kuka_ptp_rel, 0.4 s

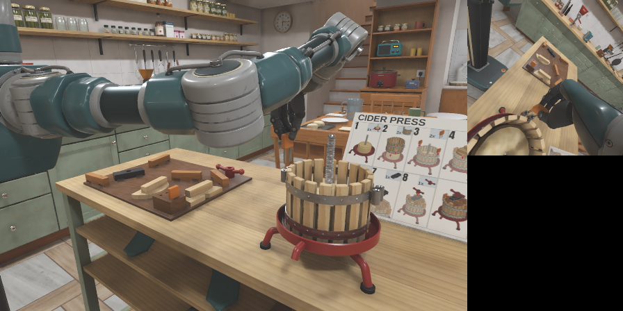R joints 96 79 -79 76 125 -104 -82, 440 -436 264, 1 0 -100, 3 100 0, 7, tips 15 36 124, 21 58 125, 3 57 126, -12 51 122, -28 53 109. Torso joints 638. Base. Camera -164 -759 414, 75 60 -28, 62 -79 -3

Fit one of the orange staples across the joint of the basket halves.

PTP_REL {A1 -1.96, A2 -1.15, A3 -0.48, A4 -1.30, A5 0.41, A6 -0.50, A7 -4.81}
GRIP(0.0)
